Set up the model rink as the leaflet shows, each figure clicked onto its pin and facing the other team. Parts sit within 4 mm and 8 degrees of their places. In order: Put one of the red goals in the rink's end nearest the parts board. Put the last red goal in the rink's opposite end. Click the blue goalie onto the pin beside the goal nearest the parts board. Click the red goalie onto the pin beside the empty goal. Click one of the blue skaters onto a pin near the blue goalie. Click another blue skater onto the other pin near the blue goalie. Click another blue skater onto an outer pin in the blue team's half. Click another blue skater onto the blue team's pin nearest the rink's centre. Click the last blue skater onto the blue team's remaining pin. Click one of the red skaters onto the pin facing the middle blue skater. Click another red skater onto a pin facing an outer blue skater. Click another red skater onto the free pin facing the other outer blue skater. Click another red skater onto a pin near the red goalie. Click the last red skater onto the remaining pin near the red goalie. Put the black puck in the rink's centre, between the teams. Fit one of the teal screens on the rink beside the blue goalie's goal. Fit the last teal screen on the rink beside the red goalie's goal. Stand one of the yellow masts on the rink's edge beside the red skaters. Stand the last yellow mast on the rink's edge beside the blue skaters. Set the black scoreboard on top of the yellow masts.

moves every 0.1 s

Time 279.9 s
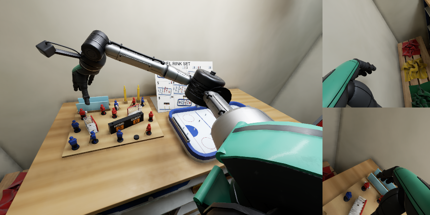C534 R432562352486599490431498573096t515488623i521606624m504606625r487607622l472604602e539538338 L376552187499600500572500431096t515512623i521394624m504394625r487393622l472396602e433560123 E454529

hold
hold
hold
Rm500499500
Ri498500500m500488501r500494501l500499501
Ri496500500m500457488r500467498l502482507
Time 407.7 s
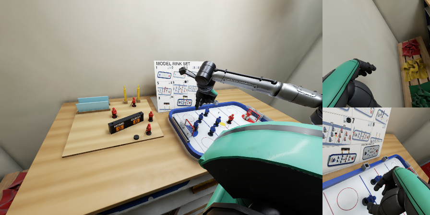C534 R553578377500600502562498578016t515525624i515569626m507544574r490540566l479539559e605528303 L376552187499600500572500431096t515512623i521394624m504394625r487393622l472396602e433559123 E454529

R441501498500483494500
R441501498500483494500
R442502497500483494500
R442504497500483494500
R442505498501483495500
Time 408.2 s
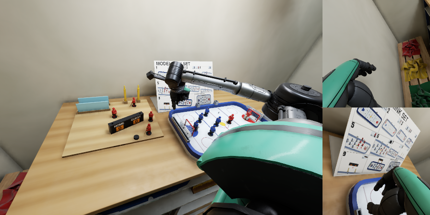C534 R524579376511599504536492593016t515525624i515569626m507544574r490540566l479539559e590536321 L376552186499600500572500431096t515512623i521394624m504394625r487393622l472396602e433559123 E454529

R443507498501483495500
R447510497502484495500
R454513497502486495500
R467515498502490497500
R480515499501494499500
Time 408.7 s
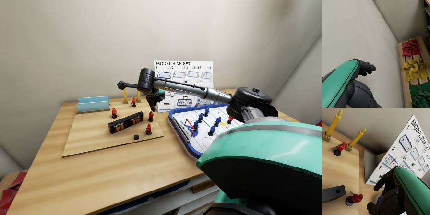C534 R499585375518598510511488599016t515525624i515569626m507544574r490540566l479539559e573546331 L376552186499600500572500431096t515512623i521394624m504394625r487393622l472396602e433559123 E454529

R492510499
R498504500
R500500500500500500500
hold
R500501500
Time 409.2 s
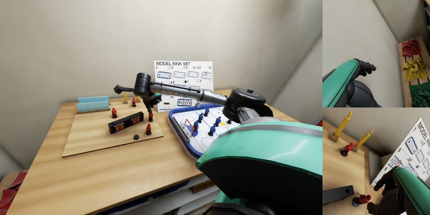C534 R497587375518598511508488599016t515525624i515569626m507544574r490540566l479539559e571547332 L376552187499600500572500431096t515512623i521394624m504394625r487393622l472396602e433559123 E454529

R501510500
R501518500
R501519500500501500500
R500515500
R500508500e498497501
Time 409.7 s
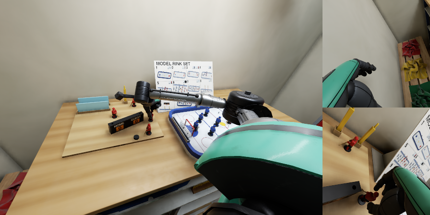C534 R497595375518598510509488599016t515525624i515569626m507544574r490540566l479539559e571549331 L376552186499600500572500431096t515512623i521394624m504394625r487393622l472396602e433559123 E454529

Re499496501
hold
hold
R500501500500499500500t500503500i500496500
R500502500t500505500i500494500
Rt500505500i500494500
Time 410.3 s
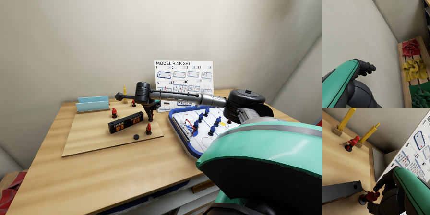C534 R497595375518598511508488599012t515527624i515566626m507544574r490540566l479539559e571548331 L376551186499600500572500431096t515512623i521394624m504394625r487393622l472396602e433559123 E454529

Rt500505500i501494500
R500500500t500504500i501494500
Rt500504500i501494500
Rt500505500i500497500
Rt500503499i500495498
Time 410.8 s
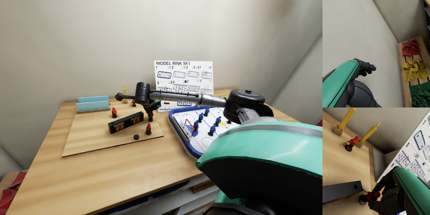C534 R497595375518598511508488599004t515533625i516559626m507544574r490540566l479539559e571548331 L376551186499600500572500431096t515512623i521394624m504394625r487393622l472396602e433559123 E454529

R500499500t501507498i502491497m500500498r500500498l500501499
R500496500t501512496i502486495m500500497r500500497l500500497
R502488500500499500500t501513495m500500497l501500497
R505480499500498500500t501514495i502487495m500500497r500500497l501501497
R513470498500494500500t501513496m500500497r500500497l501501497
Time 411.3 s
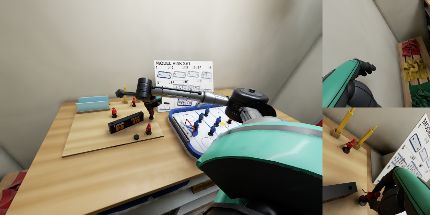C534 R498590374518598511506488599002t515533624i516558625m507544570r490540563l479539556e573546331 L376551186499600500572500431096t515512623i521394624m504394625r487393622l472396602e433559123 E454529

R524464497500489500500m500500497
R537464495499482500500m500500497r500500497l500500498
R547469493499478500500
R553476492500475500500m500500497r500501497l500501498
R555482491500473500500
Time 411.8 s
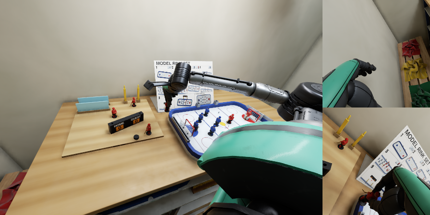C534 R519575372513598517471488595003t515533624i516557625m507544566r490541558l479540552e597532313 L376551186499600500572500431096t515512623i521394624m504394625r487393622l472396602e433559123 E454529

R557487491499472500500m500500497r500501498e545473421
R557490492499473500500e534484423
R557493493499474501500t502514496m500501498r500501498l500501499e522493432
R556496494499474500500e515504444
R557497494500474500500e511526458
